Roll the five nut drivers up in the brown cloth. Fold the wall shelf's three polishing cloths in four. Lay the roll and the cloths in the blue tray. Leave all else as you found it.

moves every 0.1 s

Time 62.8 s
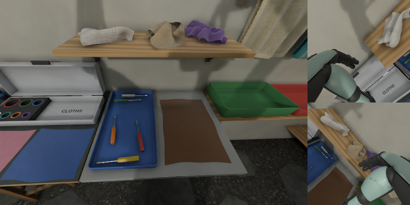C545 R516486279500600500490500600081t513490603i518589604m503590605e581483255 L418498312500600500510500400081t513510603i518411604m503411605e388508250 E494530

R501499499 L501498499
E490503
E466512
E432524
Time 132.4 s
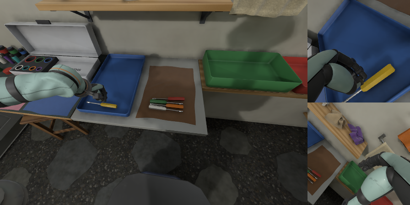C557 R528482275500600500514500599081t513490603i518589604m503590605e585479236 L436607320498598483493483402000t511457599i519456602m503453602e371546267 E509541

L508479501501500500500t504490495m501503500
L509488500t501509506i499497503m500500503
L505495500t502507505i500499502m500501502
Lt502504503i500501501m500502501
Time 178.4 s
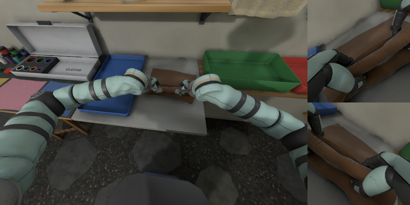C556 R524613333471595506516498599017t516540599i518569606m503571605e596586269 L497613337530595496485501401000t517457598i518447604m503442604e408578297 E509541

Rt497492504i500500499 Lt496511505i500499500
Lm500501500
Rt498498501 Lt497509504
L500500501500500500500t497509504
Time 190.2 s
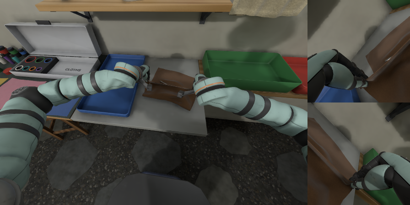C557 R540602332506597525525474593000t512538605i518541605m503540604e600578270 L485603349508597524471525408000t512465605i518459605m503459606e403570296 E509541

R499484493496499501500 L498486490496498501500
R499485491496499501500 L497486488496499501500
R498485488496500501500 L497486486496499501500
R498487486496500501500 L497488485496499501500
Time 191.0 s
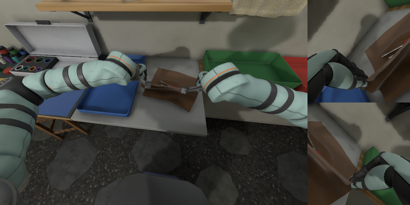C557 R538593322503599513524486596000t512538605i518541605m503539604e601569272 L482594337503599513475514404000t512465605i518459605m503459606e401563297 E509541

R497495484497500501500 L497496483497499501500
R497496484497500501500 L497497483
R498497485 L498497484498499500500
R498498486498500500500 L498497487
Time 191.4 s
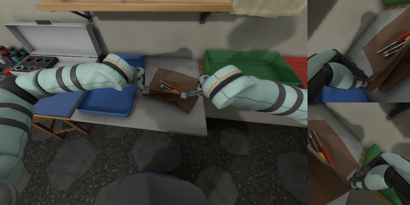C557 R537592315502599510524489596000t512538605i518541605m503539604e602566273 L481593330503599510476510404000t512465605i518459605m503459606e400560296 E509541

R498498489498500500500 L498498490498500501500
R499498493 L499499493
hold
L500498498
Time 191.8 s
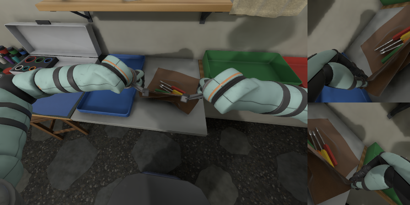C557 R536592313502600509524491597000t512538605i518541605m503539604e602564273 L480593327502600508476509403000t512465605i518459605m503459606e399560296 E509541

hold
hold
hold
hold
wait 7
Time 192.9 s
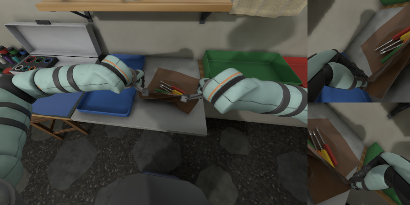C557 R536592313502600509524491597000t512538605i518541605m503540604e602564273 L480593327502600508476508403000t512465605i518459605m503459606e399559296 E509541

hold
hold
hold
hold
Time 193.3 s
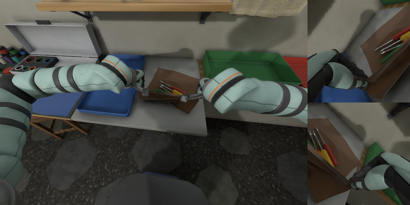C557 R536592313502600509524491597000t512538605i518541605m503539604e602564273 L480593327502600508476508403000t512464605i518459605m503459606e399559296 E509541

hold
hold
hold
hold
R499497500499500501500 L500497501
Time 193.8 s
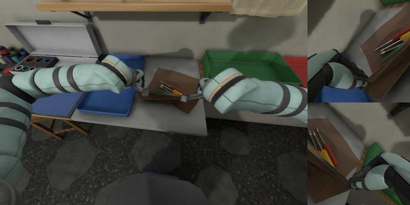C557 R536591313502600508524491597000t512538605i518541605m503539604e602564273 L480593327502600508476508403000t512464605i518459605m503459606e399559296 E509541

R499495502498501501500 L501495504499501500500
R500493504498502501500 L501494507498502500500
R501492505497502501500 L502492508498502501500
R501491506496502501500 L502491509497502501500
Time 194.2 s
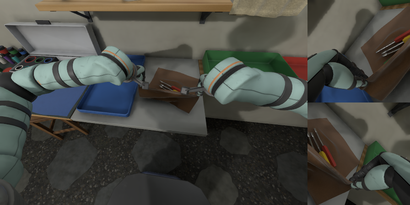C557 R536590314501600505527495596000t512538605i518541605m503539604e602562274 L481591330501600506474506404000t512464605i518459605m503459606e400558297 E509541

R501490507496503501500 L502491510497502501500
R500489507497503501500 L502489511497502501500
R500489506497503501500 L502489510497502501500
R501489505496502501500 L502489509497503501500
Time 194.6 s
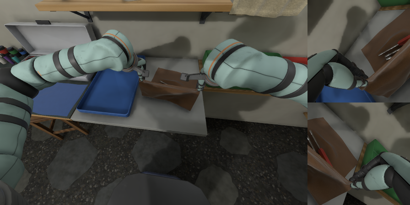C557 R537585318499600498531502595000t512538605i518541605m503539604e600557276 L482587335500600500470500405000t512464605i518459605m503460605e402556298 E509541

R501489505496502501500 L502488509497503501500
R501489505497502501500e496497503 L502488508497502501500
R501488504497501501500e496498503 L502488508496501501500
R501488504496501501500 L502488508496501501500
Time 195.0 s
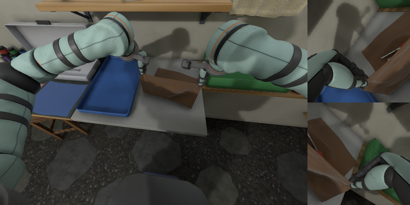C557 R537581320497600492533508594000t512538605i518541605m503539604e599554277 L483582339498600494467493406000t512464605i518458605m503461605e405553300 E509541

R501488504496501502500 L502487507496501501500
R501488504497501502500 L502486507496501502500
R502489503497501501500 L502486507497501502500
R502489503497500501500 L502487506497501501500
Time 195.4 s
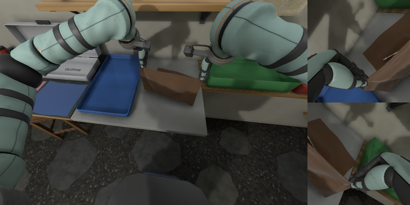C557 R537576322495599487534514593000t512538605i518541605m503539604e598550278 L484577342495599488466487407000t512464605i518458605m503461604e409549302 E509541

R501489502497500501500 L502488504497501501500
R501492501498501501500 L501490503498501501500
R501494500499501500500 L501493502498500501500
R501496500
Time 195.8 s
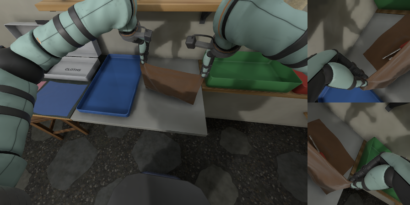C557 R538574323494598484535517592000t512538605i518541605m503539604e597547278 L484573344494598484465483408000t512464605i518458605m503461604e412546303 E509541

hold
L499498499
hold
hold
hold
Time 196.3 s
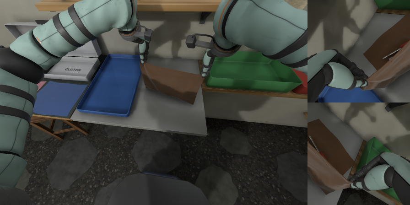C557 R538574323494599484535517592000t512538605i518541605m503539604e597547278 L484573344494598484465483408000t512464605i518458605m503461604e412546303 E509541

R499499495 L498500495
R497500492499500500500 L497501491
R496502489499499501500 L495502488
R495503486 L493504485499499500500
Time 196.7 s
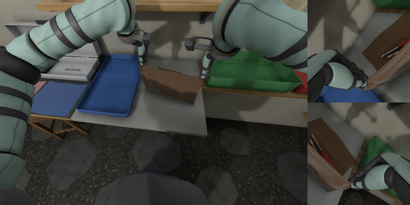C557 R537574321494598483535518592000t512538605i518541605m503539604e598547277 L483574342494599484465483408000t512464605i518458605m503461604e409546302 E509541

R494504484499499500500 L493505482
R494506483e499504501 L493506481499499500500
R494507483499499500500 L493508481498499501500
R495507484 L494508481
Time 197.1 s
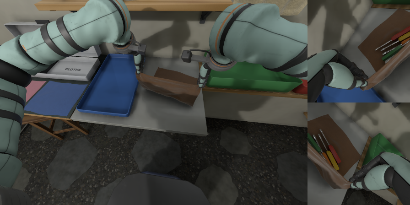C557 R534578314493598482533519592000t512538605i518541605m502540604e598547277 L480578333494598482467481408000t512464605i518458605m503461604e404546300 E509541

R497507484498499501500 L495508481499499500500
R497508484 L496509481499499500500
R498508485499499500500 L497509482498499501500
R499509486499498500500 L498510482498498501500
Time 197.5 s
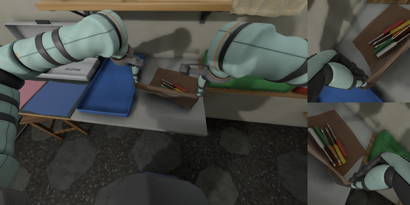C557 R533581308493598480532521592000t512538605i518541605m503539604e600547276 L478582326494598481468480407000t512464605i518458605m503461604e401547298 E509541

R499510486498498500500 L498511483
R499511486498498500500e503513498 L498512483499498500500
R499512486499498501500e502516498 L498513483499498500500
R499512487499498501500e503514497 L498514484498498501500
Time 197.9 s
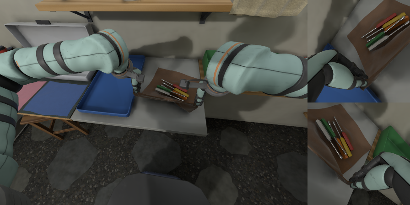C557 R532587302493597478529523593000t512538605i518541605m502539604e601552275 L477588319494598479471479407000t512464605i518458605m503461604e399548297 E509541

R500513488499498500500e502513497 L498514484
R500513487499498500500e502513497 L498513484499498500500
R499514487498498500500e502515498 L498514483499498500500
R499514488498498500500 L498513484499498501500
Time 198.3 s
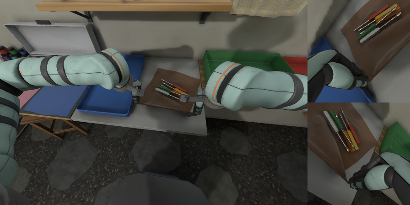C557 R532594296493597476526525593000t512538605i518541605m502539604e602557275 L476596311494597477474476406000t512464605i518458605m503461604e398551296 E509541

R500513488499498500500 L499513484498498501500
R500513487499498501500 L499513483498498500500
R500512486499498501500 L499512482499498500500
R501512486499497500500 L499511482499497500500
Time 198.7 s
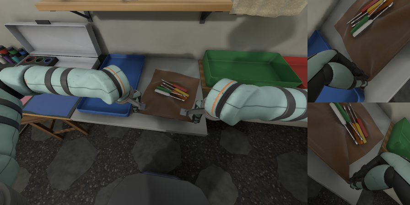C557 R532600292493596475523526594000t512538605i518540605m502539604e603562273 L476601305494597475477474406000t512464605i518458605m503461604e398553296 E509541

R502512487498496500500 L500510482498497500500
R502512487498496500500 L501511482498497501500
R503512487498497500500 L502511482498497501500
R503511487498497501500e505518490 L502510482498497500500
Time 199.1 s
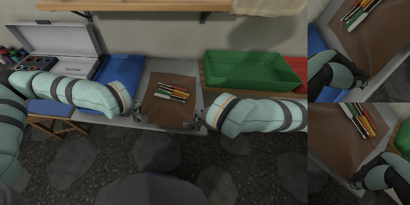C557 R533607285495596472518529594000t512537605i518540605m502539604e605567270 L476607296495596472482472406000t512464605i518458605m503461604e400556297 E509541

R503510488498497501500e505518489 L502509483499497500500
R503509489499497500500e504514490 L502508485499497501500
R503507491499497500500 L501506488
R502504493 L501504491499499500500
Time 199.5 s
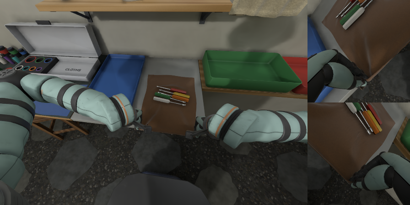C557 R534611281495595469513531594000t512538605i518541605m502539604e606573266 L477612290496595470486470406000t512464605i518458605m503461604e403558299 E509541

R501502496 L500501495
L500499498
hold
hold
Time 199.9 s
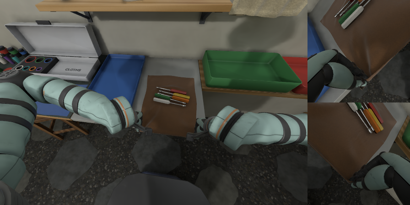C557 R534612280495595469513531594000t512538605i518541605m503539604e607574265 L477612289496595470486470406000t512464605i518458605m503461604e404559299 E509541

R500501501 L500501500
R500504502500500499500 L500504501
R500503501 L500503500500499501500
hold
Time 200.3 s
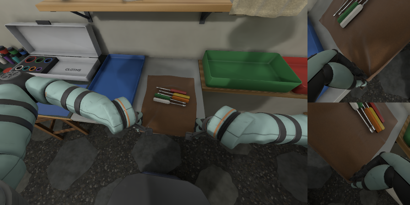C557 R534614281496595469513531594000t512538605i518541605m503539604e607575265 L477614289496595470487469406000t512464605i518458605m503461604e404560299 E509541

L500498499500500500500
hold
hold
Rt505530484 Lt505470484m501508495
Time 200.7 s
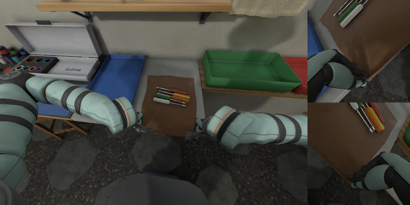C557 R534614281496595469513531594000t512538605i518541605m503539604e606575265 L477614289496595470487469406000t512464605i518458605m503461604e404560299 E509541

Rt504520490i498489495m501497498 Lt503481491i498511495m501501498
Rt502501497i500502499m501508500 Lt501503498i500493500m500487501
Rt502490500i500513501m500513501 Lt501514500i501481500m499478501
Rt501484500i500514501m501513501 L499499499t503521500i502480501m500480501
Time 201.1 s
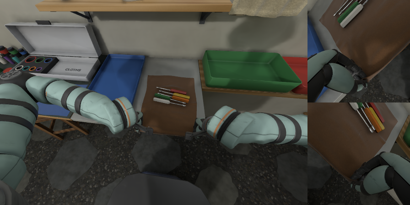C557 R534614281496595469513531594002t512534604i518548606m503548604e606575265 L477614289496595470487469406012t512470604i517447606m503445605e404560299 E509541

Rt501483500i499513499m501514501 Lt502520500i501483499m500487500
Rt500491500i499506499m501507500 Lt500510500i500493500m500495500
Rt500497500i500501499m500502500 Li500496500
Rt500501500i500499500
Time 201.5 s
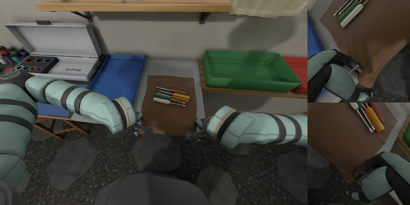C557 R534614281496595469513531594022t513522604i518556605m504556605e607575265 L477614289496595470487469406034t513485605i518438605m504438605e404560299 E509541

Li500498500
hold
Li500497500m500499500
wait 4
R500499500
